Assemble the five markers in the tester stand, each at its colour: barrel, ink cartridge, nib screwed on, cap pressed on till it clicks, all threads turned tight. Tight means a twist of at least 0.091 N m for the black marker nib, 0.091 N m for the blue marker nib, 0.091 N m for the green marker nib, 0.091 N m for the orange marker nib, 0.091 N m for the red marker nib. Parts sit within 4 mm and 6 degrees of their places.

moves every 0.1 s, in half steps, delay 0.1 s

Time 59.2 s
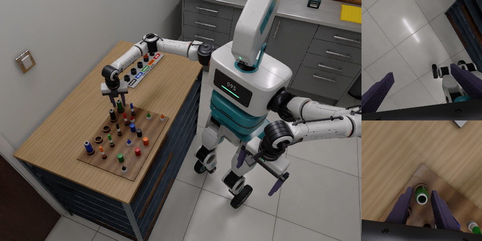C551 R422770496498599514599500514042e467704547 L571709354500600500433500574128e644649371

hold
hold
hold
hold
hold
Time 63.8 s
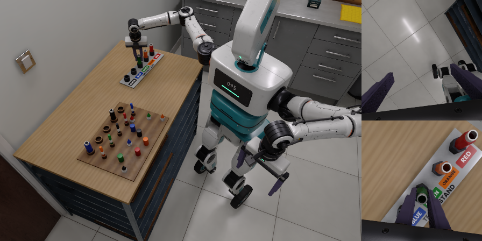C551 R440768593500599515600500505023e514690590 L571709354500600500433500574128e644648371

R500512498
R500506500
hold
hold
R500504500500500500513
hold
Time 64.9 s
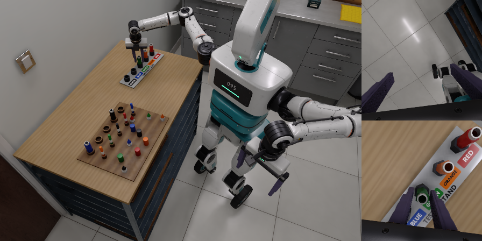C551 R440768593499599515600500505036e514689590 L571709354500600500433500574128e644648371

R497428485500494500500e502496500
R490422467502488500500
R482450439504478501500
R476482416504468501500
R472498405506464501500
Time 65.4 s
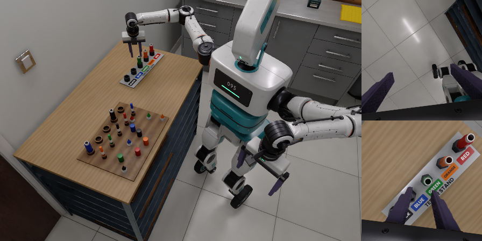C551 R436753580496599516598501521042e512688589 L571709354500600500433500574128e644648371

R472500405506462501500e458512484
R472500405504462501500
R473500403504464501500
R473500403504464503500
R472500405504464503500
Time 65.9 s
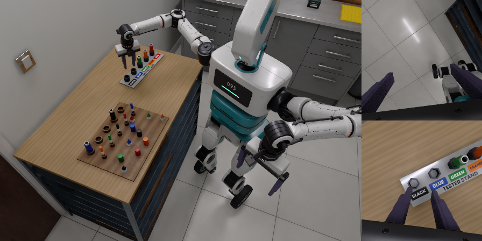C551 R428753554488598518584500554042e499691583 L571709354500600500433500574128e644649371

R472500405504464503500
R472500405504464503500
R473500403503462505500
R473500403503462505500
R473498403501464504500
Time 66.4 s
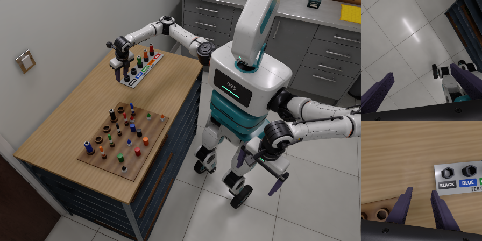C551 R420753527479596516560500580042e485696572 L571709354500600500433500574128e644649371

R472498405501464504500
R473500403501464504500
R473500403501464504500
R471498402501464506500e462512444
R471498400501464506500e465504442
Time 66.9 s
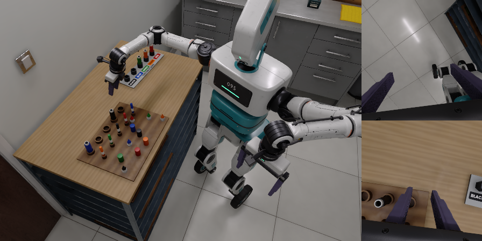C551 R412753501471595509530500595042e472701557 L571709354500600500433500574128e644649371

R473500401501464506500e471508443
R473498401501462506500
R473500401499462506500
R473500401499464506500
R475500401499464506500
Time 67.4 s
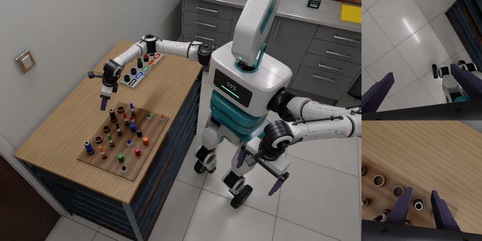C551 R405752473465594498495500600042e464703539 L571709354500600500433500574128e644649371

R475498401499464506500
R475498401499464506500
R475498399496464507500
R475498399496464507500
R475498399497464505500
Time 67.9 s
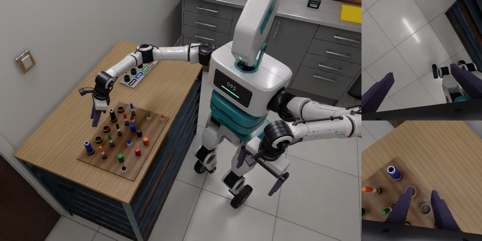C551 R398752445463592485461500592042e461703519 L571709354500600500433500574128e644649371

R477500400497464505500
R478506408497466505500
R484520436497476504500
R491530465498486502500
R494524489
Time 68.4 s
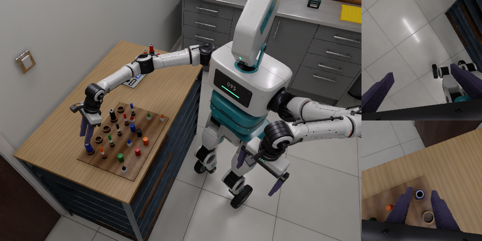C551 R393756425466590474438500579042e462704501 L571709354500600500433500574128e644649371

R498508498
hold
hold
R500516500
R500534500
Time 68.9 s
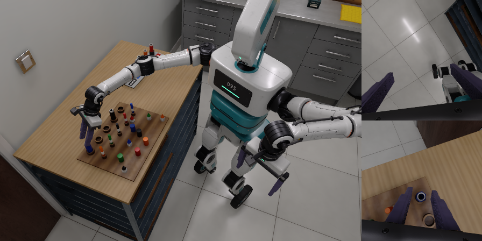C551 R393758425466590473438500579042e463705501 L571709354500600500433500574128e644649371

R500546500
R500550500
R500542500
R500530500
R500514502
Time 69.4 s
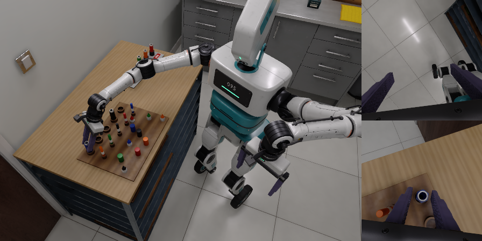C551 R393769425466590473438500579042e463710501 L571709354500600500433500574128e644649371

hold
R500500500
R500500500500500500476
hold
R500500500
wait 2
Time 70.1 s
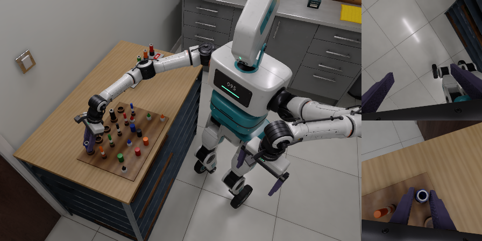C551 R393770425466590473438500579023e463710501 L571709354500600500433500574128e644649371

hold
R500500500500500500494
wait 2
R500476500
R500446502
R502420509
R504408519500504500500
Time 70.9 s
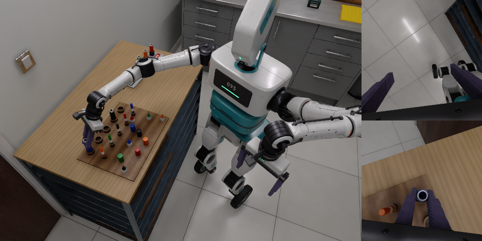C551 R393760425466590473438500579023e462706503 L571709354500600500433500574128e644649371

R508410542500510500500
R514424564500514500500
R518450583500518500500
R522474596500520498500
R524496603500522498500
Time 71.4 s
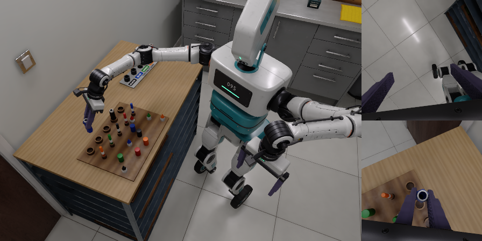C551 R397742444461590478450500587023e461700521 L571709354500600500433500574128e644649371

R524510605500522498500
R524516607500522498500
R524516605500524498500
R524516605500524498500
R524514605502522498500
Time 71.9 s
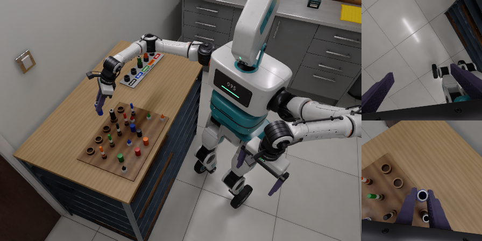C551 R404745473458590486470500595023e467701547 L571709354500600500433500574128e644649371

R524514605502522498500
R524514603500522498500
R524514603500522498500
R524514603500522498500
R524514603500524500500
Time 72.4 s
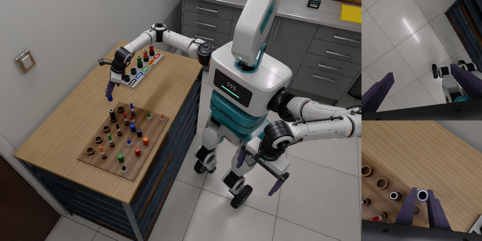C551 R411749501456590496491500600023e480698567 L571709354500600500433500574128e644649371

R526514605500524500500
R526514605500522498500
R524514603500522498500
R524514603502522500500
R524514603502522500500e562482537
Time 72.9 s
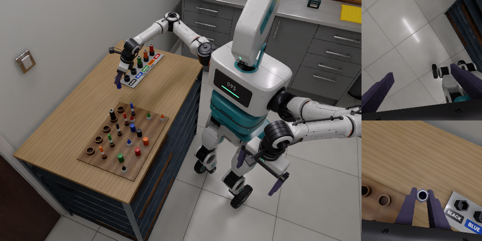C551 R418753530456590506513500599023e498690582 L571709354500600500433500574128e644649371

R526514603500522498500e563486533
R524512603500524498500e562482529
R526512605500524500500e562484525
R526514603500522500500
R525514601500522500500
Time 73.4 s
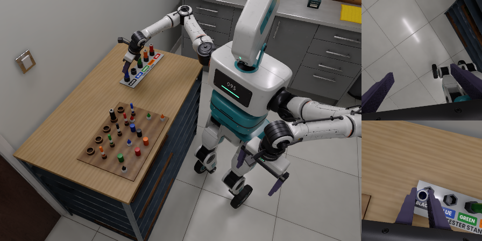C551 R425756558459590514534500594023e515686590 L571709354500600500433500574128e644648371

R524512596502522500500
R519510577502518500500e535494507
R513506556500512500500e524500505
R507502528e512502502
R502500509
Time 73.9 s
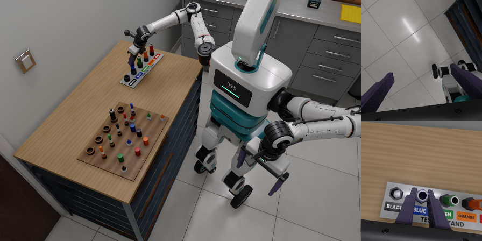C551 R430759577461590520546500589023e524684592 L571709354500600500433500574128e644649371

hold
hold
R500506498
R500512498
R500514500
R500512500
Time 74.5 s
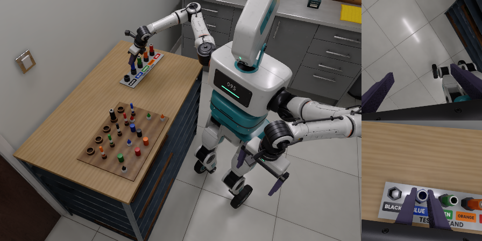C551 R430761577461590520546500589023e524685591 L571709354500600500433500574128e644649371

R498512500
R500514500
R500518500
R500526500
R500524500
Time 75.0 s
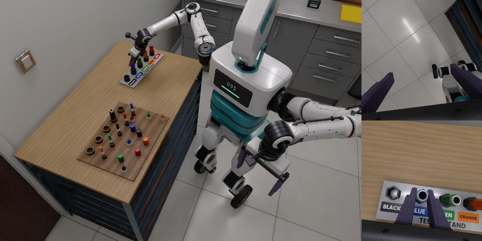C551 R430765577461590520546500589023e523685591 L571709354500600500433500574128e644649371

R502522500
R500518500
R500512500
R500506500
hold
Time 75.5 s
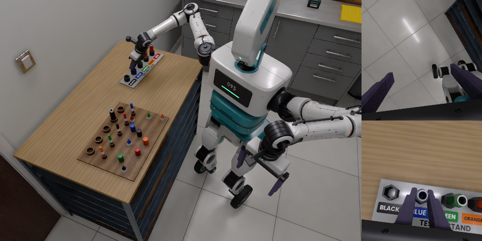C551 R430769577461590520546500589023e522685591 L571709354500600500433500574128e644649371

hold
hold
R500502500500500498513
hold
hold
hold
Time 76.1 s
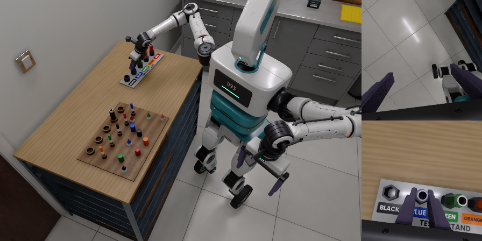C551 R430769577461590520546500589024e521685591 L571709354500600500433500574128e644649371

hold
hold
R500488500
R500464500e510500502
R500438500e516498503
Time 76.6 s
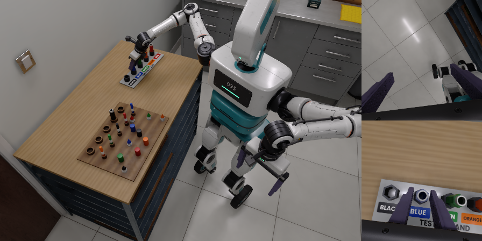C551 R430766577462590520546500589036e522685591 L571709354500600500433500574128e644649371

R500416500e520494504
R498418481498500500506e498494498
R492440447497500495500e475498495
R487470420497498493500e447502487
R484492407497498493500e434510483
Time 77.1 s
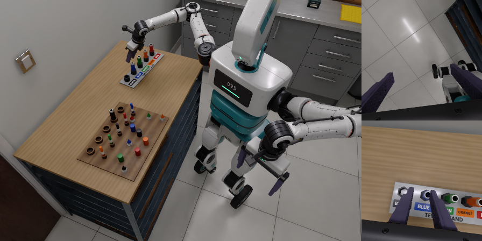C551 R428749567464591518546500589036e519684590 L571709354500600500433500574128e644649371

R483504401498498491500
R484506399496496491500
R484506399495496493500
R485506399495498493500
R485506399496498491500
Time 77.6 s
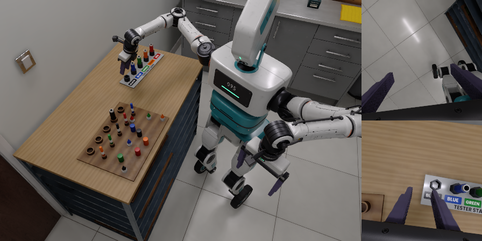C551 R424750539470594514543500590042e498689582 L571709354500600500433500574128e644649371

R484506399496496491500
R484506399495496493500
R485504399495496493500
R485504399495496493500
R484504399497498493500
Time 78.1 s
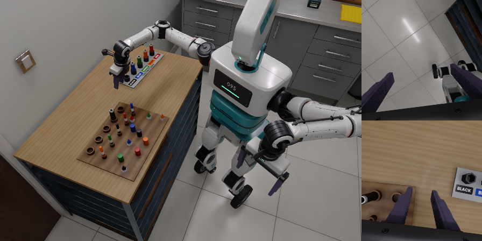C551 R420751514477597510541500591042e481697569 L571709354500600500433500574128e644649371

R484504399498498491500e447522418
R485504399496496491500
R485506401495496493500
R485508403497498493500
R489516424497498495500
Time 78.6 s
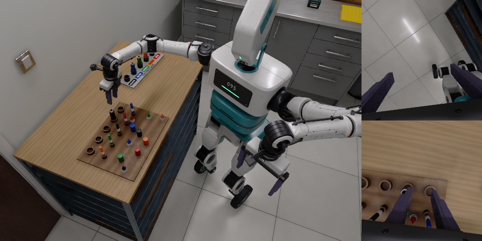C551 R415753483486599506538499592042e465704540 L571709354500600500433500574128e644649371

R494530460
R498530489
R500516498
hold
hold
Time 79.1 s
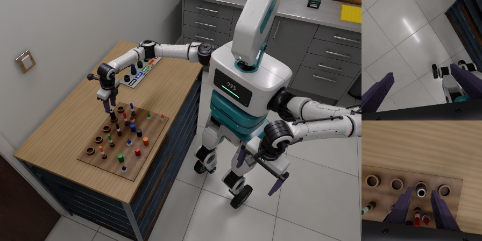C551 R414758478487599505538500593042e464706536 L571709354500600500433500574128e644649371

hold
R500514502
R500530502
R500542500
R498546500
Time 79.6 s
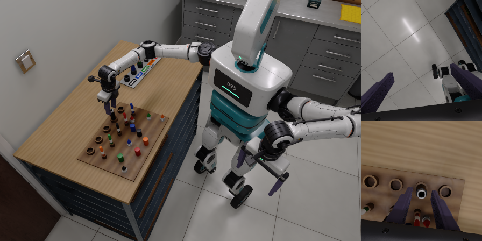C551 R414763478487599505538500593042e464708537 L571709354500600500433500574128e644649371

R500542500
R500530500
R500514500
hold
R500500500
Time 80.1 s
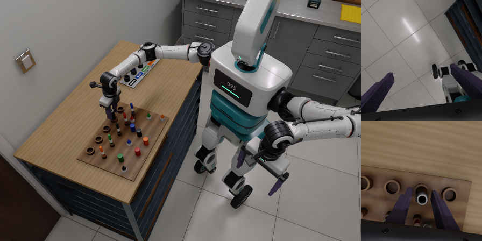C551 R414770478487599505538500593042e465710537 L571709354500600500433500574128e644649371

R500500500500500500476
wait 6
R500500500500500500494
hold
hold
R500476500
R501452506
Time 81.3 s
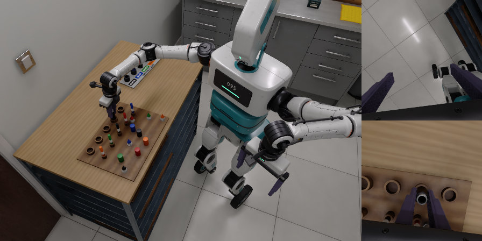C551 R414770478487599506538500593023e465709537 L571709354500600500433500574128e644649371

R503446535
R507458567500502498500
R507476589
R509492600500504500500
R510500602500504500500
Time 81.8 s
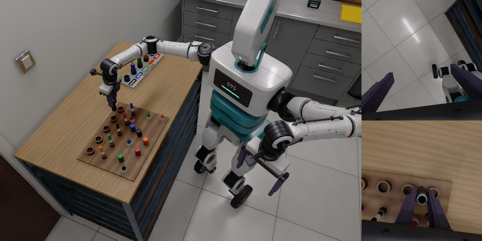C551 R415759494487599505539500592023e470704552 L571709354500600500433500574128e644649371

R510500602500504500500
R508500602500504498500
R508500602500504498500
R508500602500504500500
R510500602502504500500
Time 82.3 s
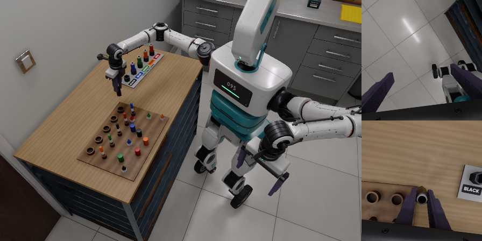C551 R418759522487599505542501591023e483696571 L571709354500600500433500574128e644649371

R510500602502504500500
R508500602500504500500e551474541
R508500602500504500500
R509500596
R507500577502502500500
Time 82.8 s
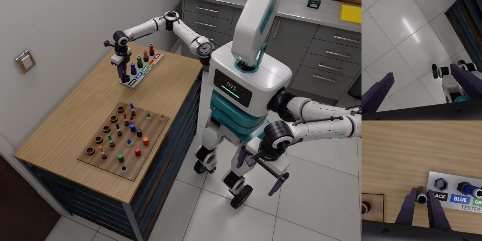C551 R421759550487599506545500589023e497688582 L571709354500600500433500574128e644649371

R504500552502502500500
R503500527
hold
hold
hold
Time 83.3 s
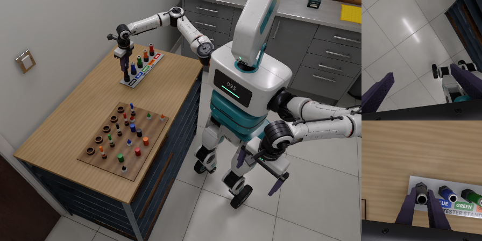C551 R422759560487599507546500589023e500687583 L571709354500600500433500574128e644649371

R498506498500502500500
R500512500
R500514500
R500512500
R500512500
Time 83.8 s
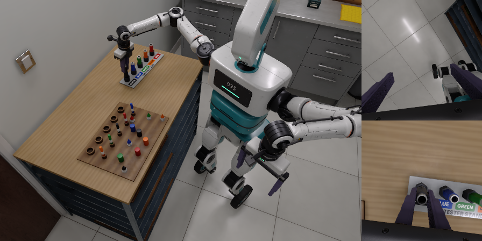C551 R422762560487599507547500588023e500687583 L571709354500600500433500574128e644649371

R500514500
R500518500
R500522500
R500524500
R500524500
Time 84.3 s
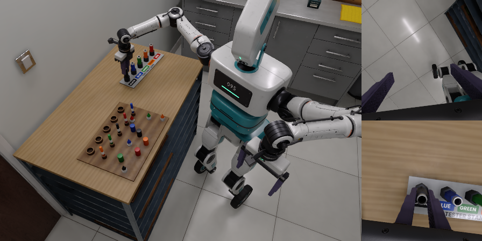C551 R422767560487599507547500588023e499687583 L571709354500600500433500574128e644649371

R500518500
R500512500
hold
hold
hold
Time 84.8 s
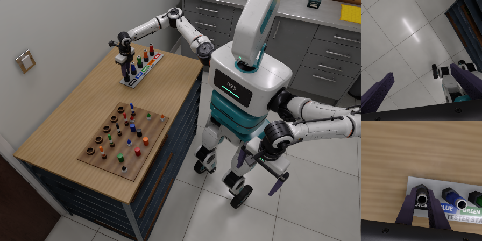C551 R422770560487599507547500588023e499687582 L571709354500600500433500574128e644649371

R500504500498500500513
hold
hold
hold
R500486500
R500464500
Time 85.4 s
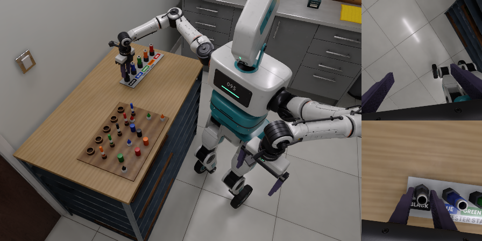C551 R422770560487599506547500588036e499687582 L571709354500600500433500574128e644649371

R501438496
R502418492e504504503
R504418472500500498494
R507438442500502498500
R511466416
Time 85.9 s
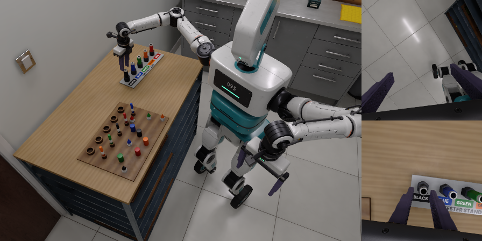C551 R423752555487599506547500588036e498688582 L571709354500600500433500574128e644649371

R513488405500504498500
R512500400
R512504398498504500500
R514504401
R514504401498502498500
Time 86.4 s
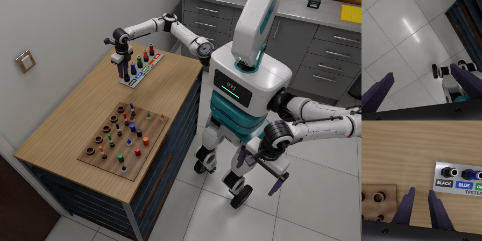C551 R426749529488599507550500586030e487694574 L571709354500600500433500574128e644649371

R512504400498504498500
R512504400
R514502401498504500500e453524440
R514502401
R514502401498502498500
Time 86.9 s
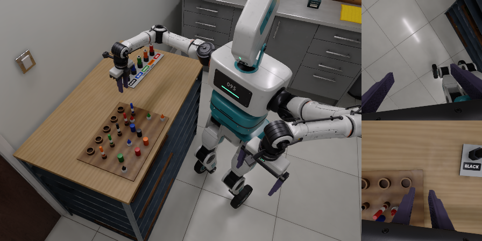C551 R429750501490599506553500585030e473702557 L571709354500600500433500574128e644649371

R514504401498504498500
R511504402
R513508403498502500500e471502421
R511516423498502500500e481498441
R507528456e492502470
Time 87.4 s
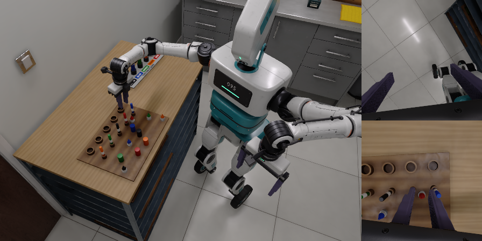C551 R433751474491599506556500583030e464705537 L571709354500600500433500574128e644649371

R502528482e498506489
R501514496e500508498
Re500504500
R500500500500500500500
hold
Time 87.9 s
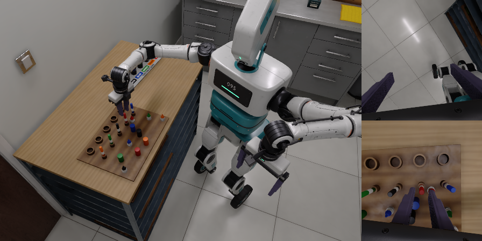C551 R433756471491599506556500583030e464707535 L571709354500600500433500574128e644649371

hold
R500510500
R500520500
R500524502
R500520500
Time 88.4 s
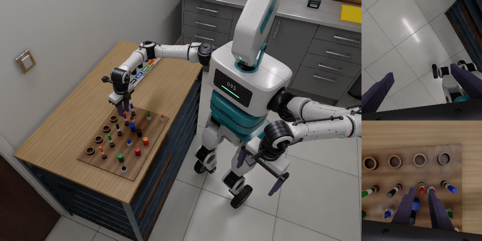C551 R433758470491599506556500583030e464708536 L571709354500600500433500574128e644649371

R500512500
hold
hold
R500500500500500500470
hold
hold
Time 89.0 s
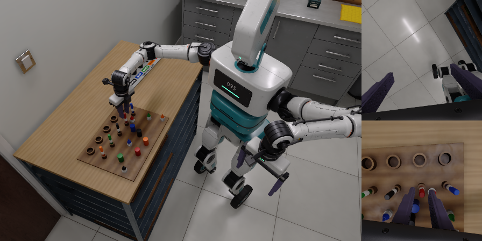C551 R433761471491599506556500583030e464708536 L571709354500600500433500574128e644649371

hold
hold
hold
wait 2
R500474500
R500444502
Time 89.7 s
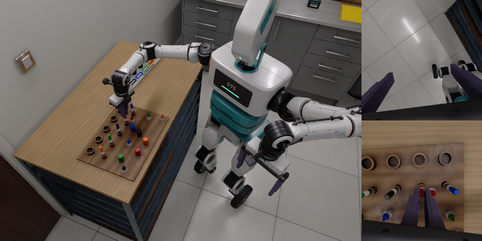C551 R433759471491599506556500583012e464708536 L571709354500600500433500574128e644649371

R502420509e496458501
R504408521500502500500e498438512
R507414548e509438538 Le500500500
R510432571500502500500e519460559
R513458590500504498500
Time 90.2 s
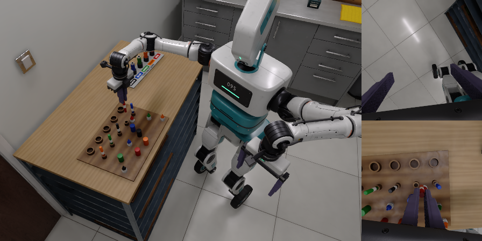C551 R435737480491599506557501582012e466695543 L571709354500600500433500574128e644649371

R515478601500504498500
R514492605
R516500605502504500500
R516502605
R516502605500504498500
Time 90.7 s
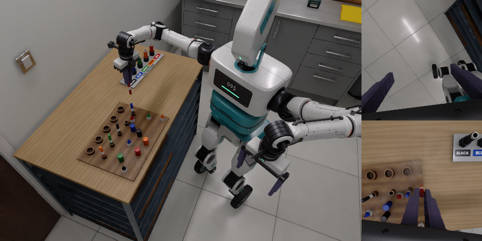C551 R439734509491599506560501580012e479695566 L571709354500600500433500574128e644649371

R514502605500504498500
R514502605
R516502603502504500500
R516502603
R516502605500504498500e582480547
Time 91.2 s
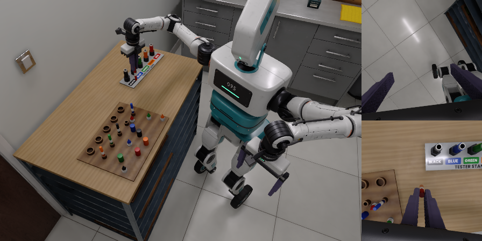C551 R443735538491599506562501578012e499695583 L571709354500600500433500574128e644649371

R516504605500504498500e584458539
R514502605500504500500e587448532
R514500605e583450523
R514500605502504500500e570468516
R516500605502504500500
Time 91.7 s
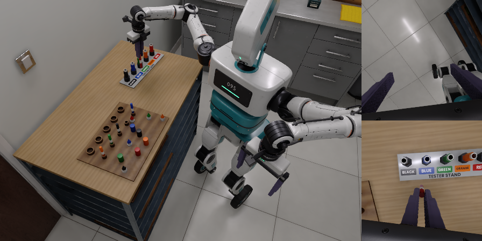C551 R448735567492600506565501576012e521684591 L571709354500600500433500574128e644649371

R516502605502504500500
R516502605502504500500
R514502605502504500500
R514502605500504500500
R516502605
